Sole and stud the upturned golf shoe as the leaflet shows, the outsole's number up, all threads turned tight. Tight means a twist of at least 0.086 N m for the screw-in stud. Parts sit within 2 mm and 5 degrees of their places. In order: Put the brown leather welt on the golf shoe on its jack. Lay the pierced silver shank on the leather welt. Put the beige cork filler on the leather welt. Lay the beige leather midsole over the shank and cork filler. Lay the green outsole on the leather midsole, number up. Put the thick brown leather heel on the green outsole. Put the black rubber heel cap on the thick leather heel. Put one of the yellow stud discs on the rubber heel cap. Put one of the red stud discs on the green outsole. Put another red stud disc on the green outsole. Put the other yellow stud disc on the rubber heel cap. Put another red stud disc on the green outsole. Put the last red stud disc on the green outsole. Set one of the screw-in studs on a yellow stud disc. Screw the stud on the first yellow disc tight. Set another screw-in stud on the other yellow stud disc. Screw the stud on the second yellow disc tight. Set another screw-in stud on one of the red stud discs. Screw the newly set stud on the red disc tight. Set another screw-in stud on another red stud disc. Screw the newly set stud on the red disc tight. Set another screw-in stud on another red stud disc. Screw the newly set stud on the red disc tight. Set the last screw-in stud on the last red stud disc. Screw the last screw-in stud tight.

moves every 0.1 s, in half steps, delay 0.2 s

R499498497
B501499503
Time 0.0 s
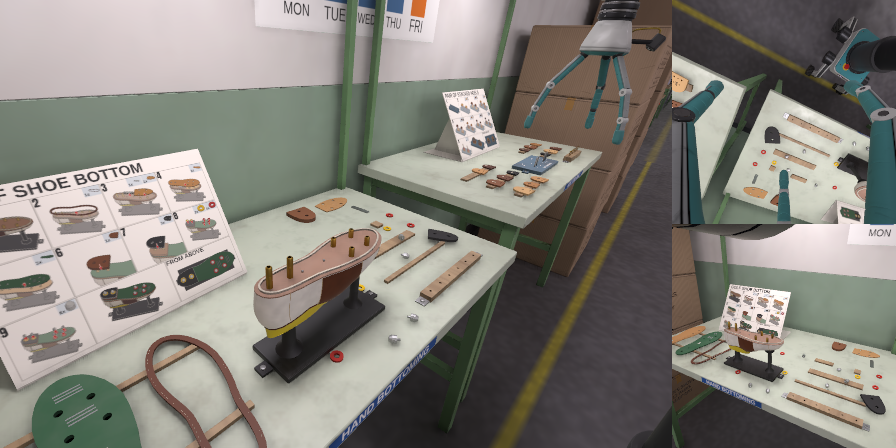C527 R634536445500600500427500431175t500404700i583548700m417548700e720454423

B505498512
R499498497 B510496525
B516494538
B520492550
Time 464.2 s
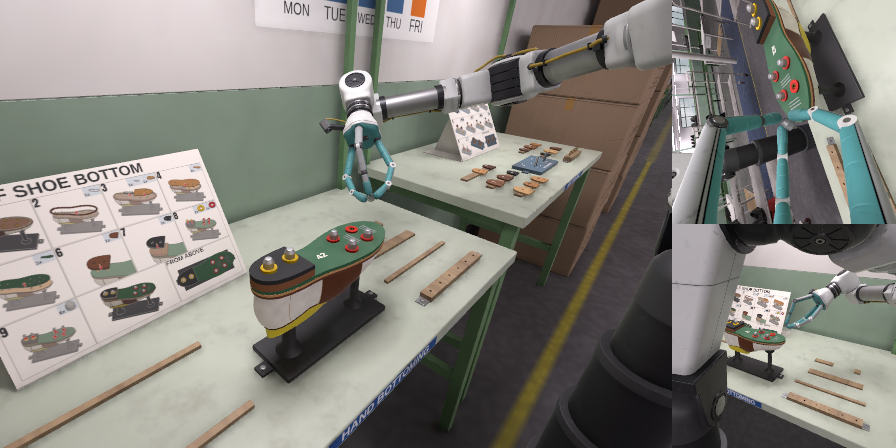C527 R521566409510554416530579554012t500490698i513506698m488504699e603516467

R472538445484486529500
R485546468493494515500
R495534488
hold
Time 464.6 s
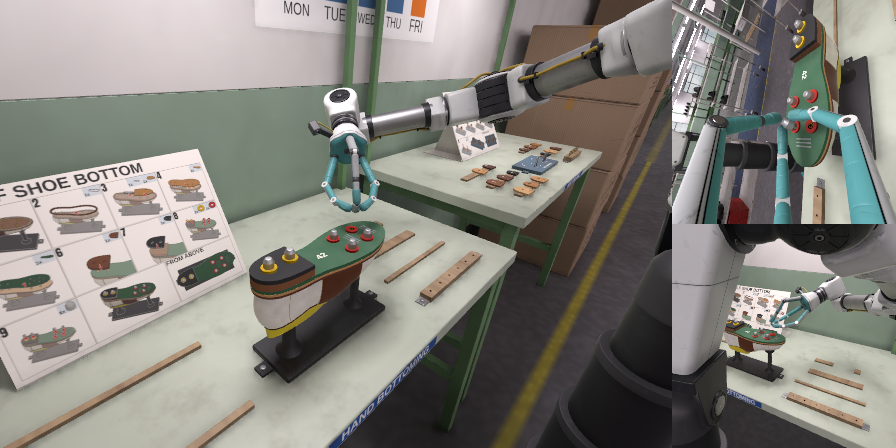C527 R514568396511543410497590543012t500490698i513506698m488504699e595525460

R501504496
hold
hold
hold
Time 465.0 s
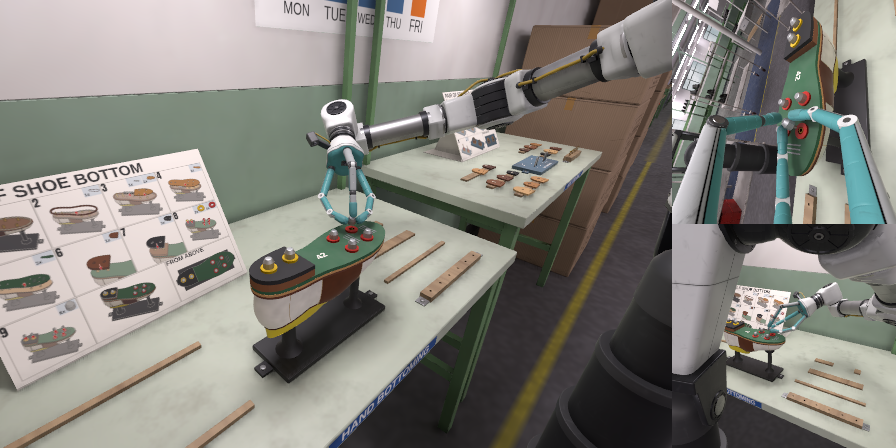C527 R513573395511542410495591542012t500490698i513506698m488504699e594527458

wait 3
R501502498i495499499m505500499
R503508499t500499501
R503512499i496499499m504500499
R501510498t500499500
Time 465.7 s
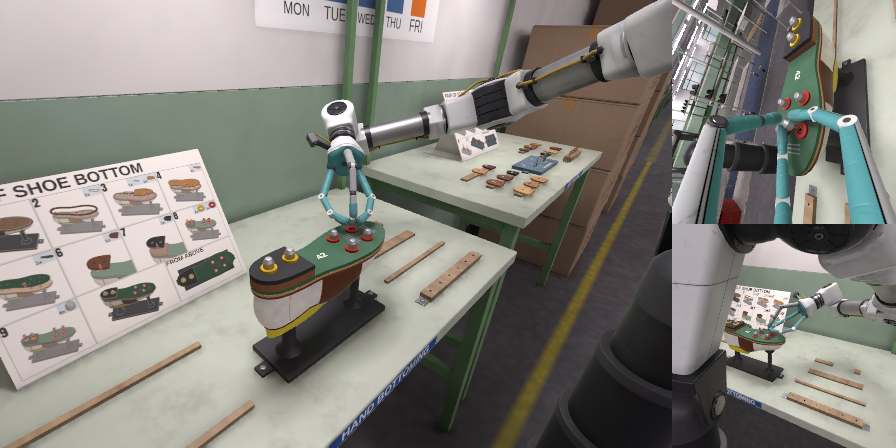C527 R513573395510543410495590542012t500490698i513506699m488504699e594527458

R501508498t500499500m504500499
R501506498i496500499
R503504499
R502502501m503501499
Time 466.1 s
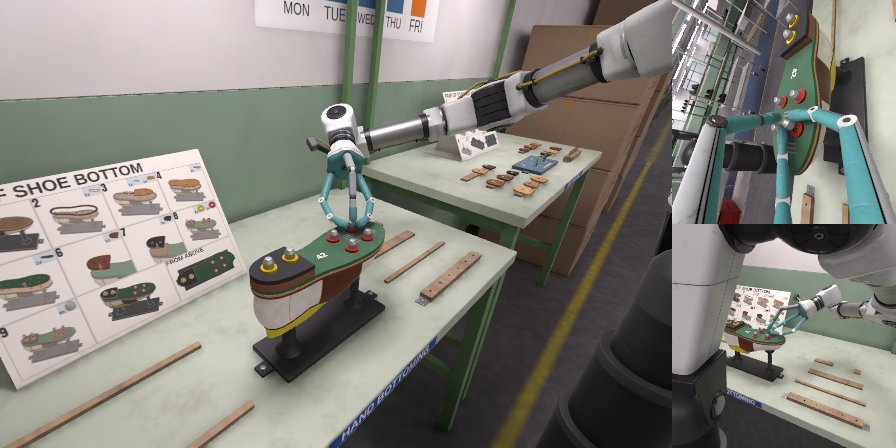C527 R513575395510542410495591542013t500488698i513506699m488504699e594528458

R501500503
R500500506
R500498506
R499498508
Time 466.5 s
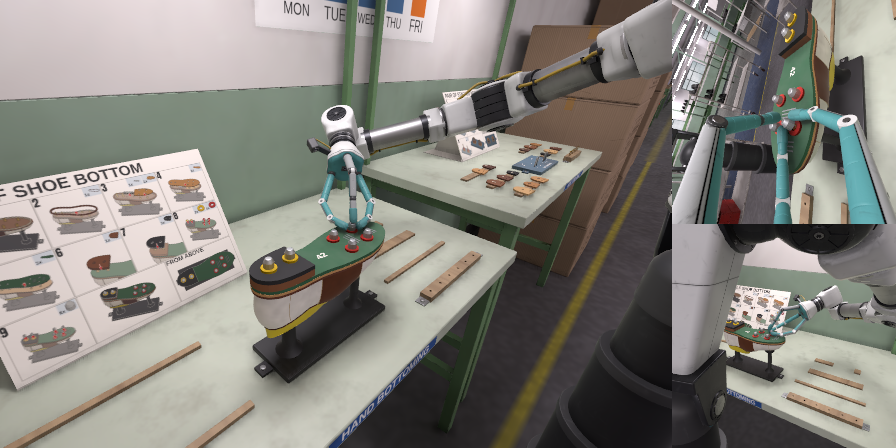C527 R513576396510542410495591542013t500488698i513506699m488505699e594528458

R499498508
R499498508i497500499
Rt500498501i498501500m502501500
R500496500502500501500t500496501i501502500m499503500
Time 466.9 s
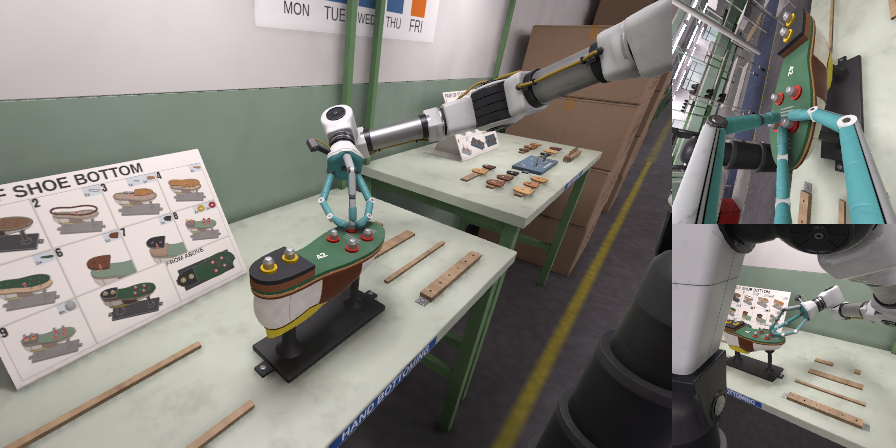C527 R513576397510543410495591542013t500488698i513506699m487505699e594528458

R500490494516498503500t500492501i505504501m495504501
R501484490532496504500m494504501
R500480487550490508500m496502500
R501480484562484510500
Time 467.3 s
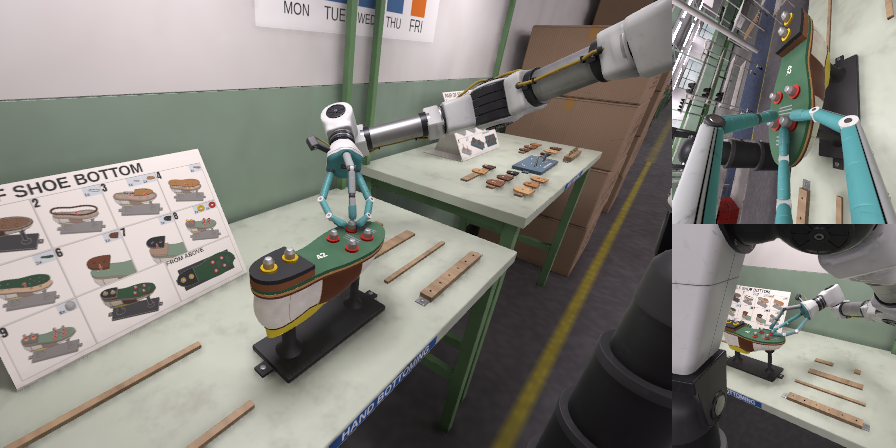C527 R513576398511546412494589546022t500482699i515509699m485508699e593527458

R500480481567474513500
R500484481568468516500t500502500i499499500m502499500e448416506
R500488481565460519500t500504499i496497499m504498499
R500490481560454522500t500502500i499499500m501500500
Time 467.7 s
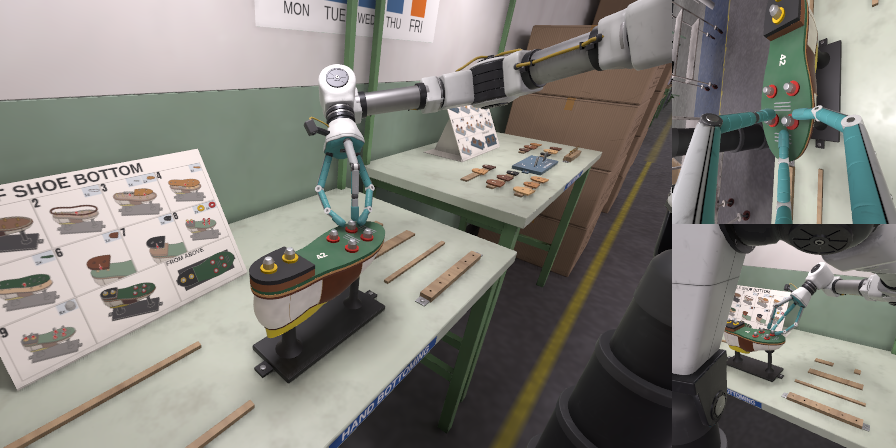C527 R513575397515574435483567572027t500480700i517510699m483510699e591516462

R502494482555450524500t500503499i496498499m503498499
R504496482550446527500t500499501i501501501m499501501
R505500485545444529500
R505500485541444530500
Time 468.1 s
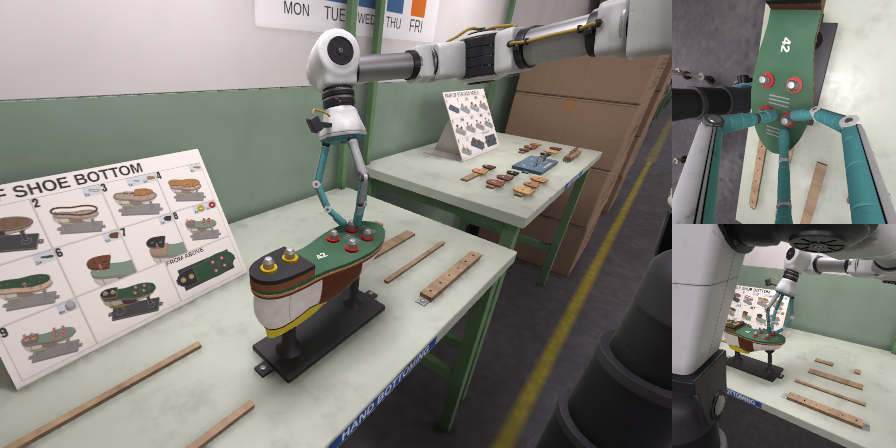C527 R513575397515595473451531582019t500484699i513508699m486508699e579502460

R506502487533450528500
R506502489526456523500
R503502490516470516500
R502500494
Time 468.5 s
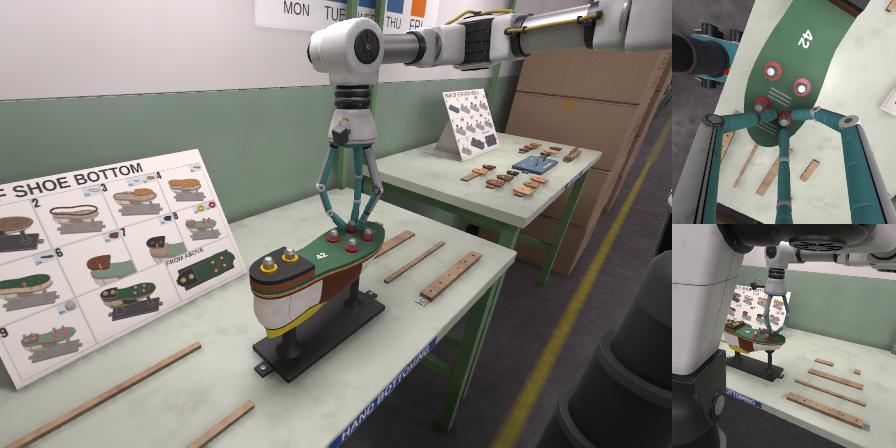C527 R513576397503600497425505566023t500482700i515509700m485509700e576497459

hold
hold
hold
hold
hold
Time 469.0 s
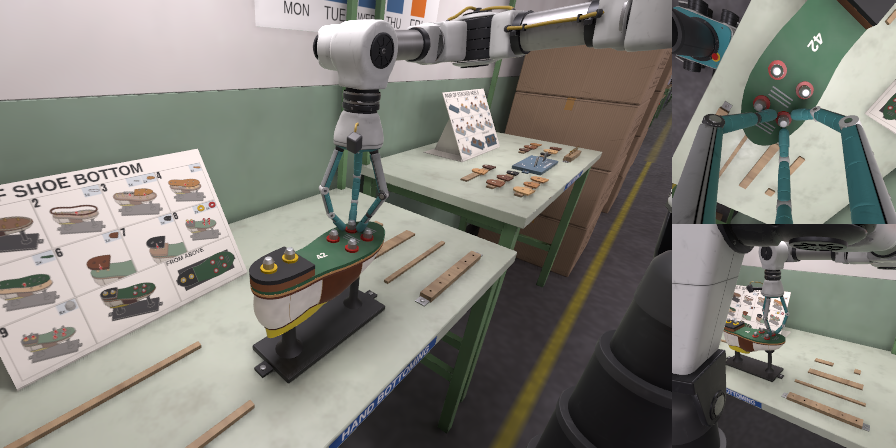C527 R513576396500600500420500561023t500482700i515509700m485509700e575496459

R503500497
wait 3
R501498498500462500500
R501498498500422500500
R501498498500392500500
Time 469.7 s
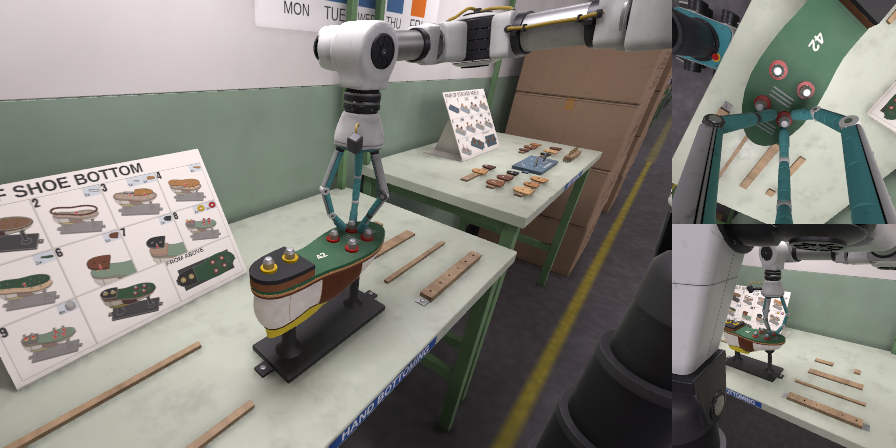C527 R513577396500600500420500560023t500482700i515509700m485509700e576496459

R501498496500384500500
R501498496500382500500
R501498496500388500500t500504500i497498500m502498500
R501498496500420500500t500506500i495497500m504497500
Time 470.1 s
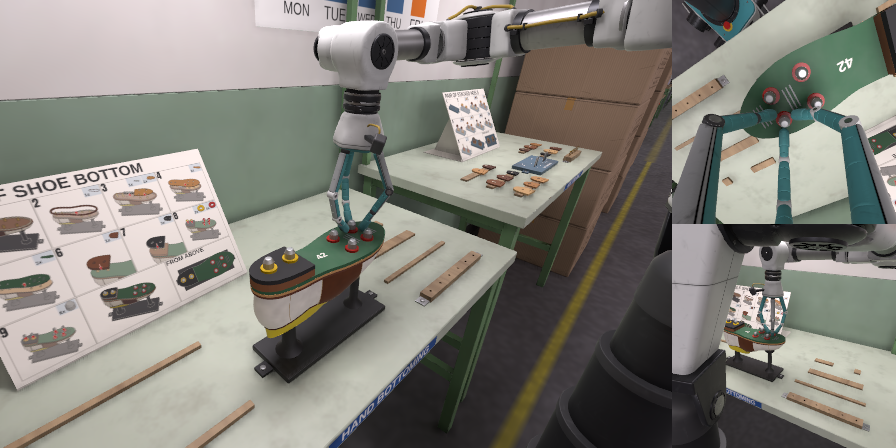C527 R513577397500600500400500505023t500482700i515509700m485509700e575495459

Rt500506500m504497500
Rt500506500i495497500m505498500
Rt500502499i498499499m502499499
Rt500506497i493496497m507496497
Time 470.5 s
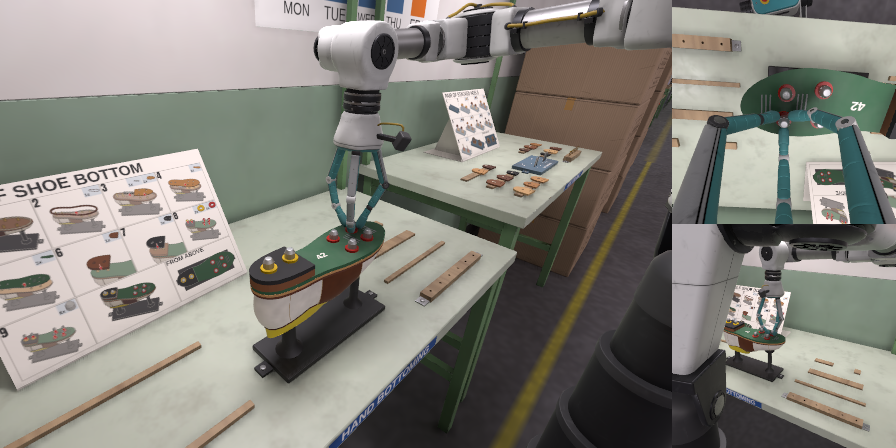C527 R513577396500600500407500463014t500487700i511507700m487507700e575494459

Rt500508497i490494496m510494496
hold
Rt500507498m509495497
hold
R501498498500506500500
R501498498500544500500
R501498498500588500500
R501498498502622501500e502504501
